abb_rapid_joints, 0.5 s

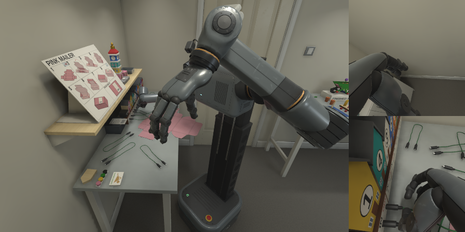R joints -25 26 32 96 3 -79 130, 219 -716 50, 43 -25 -87, -81 -53 -25, 7, tips 17 30 107, 25 63 108, 6 44 74, -13 40 66. L joints 62 72 -22 117 74 -101 50, 556 240 524, 0 0 -100, -100 0 0, 96, tips 17 13 122, 29 -106 123, 6 -107 125, -18 -107 121. Torso joints 735. Base. Camera 769 509 743, -53 -68 -51, -79 61 0
T_ROB_R: MoveAbsJ [-25.2,25.9,31.7,96.2,3.3,-79.3,129.9], vmax, fine, tool0;
T_ROB_R: g_MoveTo 6.9;
T_ROB_R: Set_thumb [17.4,30.1,107.1];
T_ROB_R: Set_index [25.5,63.2,108.2];
T_ROB_R: Set_middle [5.6,43.7,73.9];
T_ROB_R: Set_ring [-13.1,40.2,66.2];
T_ROB_L: MoveAbsJ [62.4,71.9,-22.0,116.9,74.3,-100.7,49.9], vmax, fine, tool0;
T_ROB_L: g_MoveTo 96.0;
T_ROB_L: Set_thumb [16.9,12.6,122.0];
T_ROB_L: Set_index [29.1,-106.0,123.5];
T_ROB_L: Set_middle [5.6,-106.9,124.6];
T_ROB_L: Set_ring [-18.0,-107.0,121.0];
Set_torso [734.6];
Set_base [0.0,0.0,0.0];

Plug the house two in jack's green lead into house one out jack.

T_ROB_R: MoveAbsJ [-20.6,25.5,31.8,88.9,2.9,-77.7,133.6], vmax, fine, tool0;
T_ROB_R: g_MoveTo 2.4;
T_ROB_R: Set_thumb [17.5,33.2,106.5];
T_ROB_R: Set_index [25.1,56.9,107.1];
T_ROB_R: Set_middle [5.6,43.7,74.0];
T_ROB_R: Set_ring [-13.1,40.2,66.1];
T_ROB_L: MoveAbsJ [62.4,71.8,-22.1,116.8,74.3,-100.7,49.9], vmax, fine, tool0;
